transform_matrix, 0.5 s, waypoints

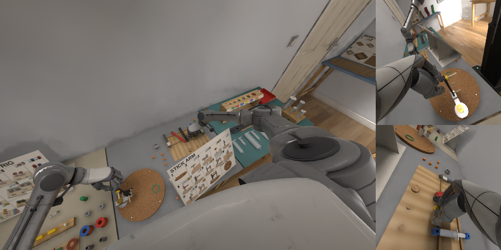R 575 -277 38, 1 -1 -100, 21 98 0, 1, tips 18 39 122, 19 64 123, 7 48 72, -11 45 64. L 380 228 215, -21 -1 -98, -8 100 0, 11, tips 16 -37 134, 24 -64 135, 7 -64 135, -11 -65 131. Base. Head -24 52. Camera 123 -31 851, 56 -25 -79, -41 -91 0
right matrix: -0.977 0.213 0.008 0.575 0.213 0.977 -0.007 -0.277 -0.009 -0.005 -1.000 0.038; gripper: 0.001; thumb: 0.018 0.039 0.122; index: 0.019 0.064 0.123; middle: 0.007 0.048 0.072; ring: -0.011 0.045 0.064
left matrix: -0.975 -0.076 -0.211 0.380 -0.075 0.997 -0.014 0.228 0.211 0.002 -0.977 0.215; gripper: 0.011; thumb: 0.016 -0.037 0.134; index: 0.024 -0.064 0.135; middle: 0.007 -0.064 0.135; ring: -0.011 -0.065 0.131
base: 0.000 0.000 0.000
head: -0.420 0.908

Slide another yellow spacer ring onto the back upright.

right matrix: -0.938 -0.346 -0.006 0.504 -0.346 0.938 0.000 -0.282 0.005 0.002 -1.000 0.026; gripper: 0.000; thumb: 0.018 0.042 0.121; index: 0.019 0.061 0.122; ring: -0.011 0.045 0.065
left matrix: -0.975 -0.076 -0.210 0.381 -0.075 0.997 -0.015 0.228 0.211 0.001 -0.977 0.215; thumb: 0.017 -0.037 0.134
